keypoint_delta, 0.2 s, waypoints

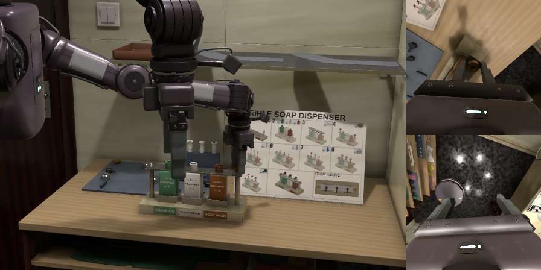R -43 275 833, 0 100 0, 15 0 -99, 110. L 109 566 1620, 0 100 -1, 36 -1 -93, 36. Base. Camera 721, 0 28 96, 100 -1 0

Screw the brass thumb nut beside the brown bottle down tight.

R500500500 L500500500496500513505500489 B500500500
